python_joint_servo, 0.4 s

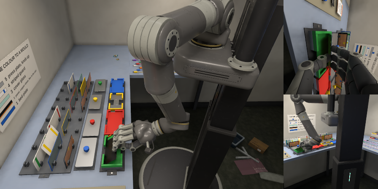R joints -70 83 6 127 77 -104 52, 321 318 62, 80 34 -49, 47 16 87, 0, tips 0 -12 175, 30 7 178, 0 9 178, -30 9 178. Torso joints 990. Base. Camera 82 784 712, 24 -77 -59, -95 -32 4
arm.servo_j([-1.225, 1.452, 0.104, 2.217, 1.337, -1.807, 0.916])
arm.gripper.move(0.000)
arm.move_thumb(0.000, -0.012, 0.175)
arm.move_index(0.030, 0.007, 0.178)
arm.move_middle(0.000, 0.009, 0.178)
arm.move_ring(-0.030, 0.009, 0.178)
torso.move(0.990)
base.move(0.000, 0.000, 0.000)

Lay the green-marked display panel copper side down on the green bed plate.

arm.servo_j([-1.175, 1.411, 0.116, 2.242, 1.250, -1.723, 0.842])
arm.move_thumb(0.000, -0.010, 0.175)
arm.move_index(0.030, 0.006, 0.178)
arm.move_middle(0.000, 0.008, 0.178)
arm.move_ring(-0.030, 0.008, 0.178)
